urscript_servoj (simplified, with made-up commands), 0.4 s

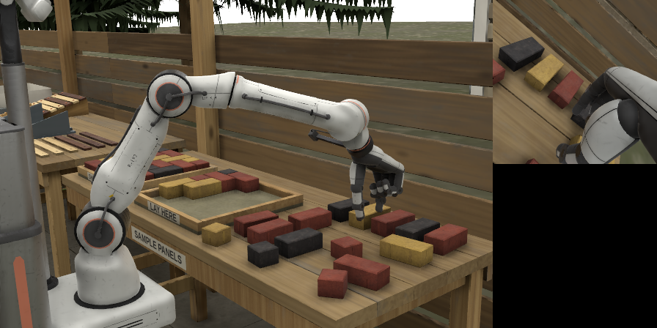R joints 33 24 82 16 57 -72, 680 -276 109, -1 1 -100, 99 14 -1, 39, tips 22 25 177, 22 108 178, 9 62 105, -14 57 94, -30 56 85. Torso joints 352. Base. Camera -466 -1337 630, 56 79 -25, 81 -59 -3
servoj([0.5736, 0.4199, 1.4368, 0.2861, 0.9994, -1.2560])
rq_move(183)
set_thumb([0.022, 0.025, 0.177])
set_index([0.022, 0.108, 0.178])
set_middle([0.009, 0.062, 0.105])
set_ring([-0.014, 0.057, 0.094])
set_little([-0.030, 0.056, 0.085])
set_torso([0.352])
set_base([0.000, 0.000, 0.0000])

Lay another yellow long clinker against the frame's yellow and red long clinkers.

servoj([0.6779, 0.6240, 1.1526, 0.2490, 1.1443, -1.3692])
rq_move(182)
set_middle([0.008, 0.062, 0.105])
set_base([0.000, 0.000, -0.0004])
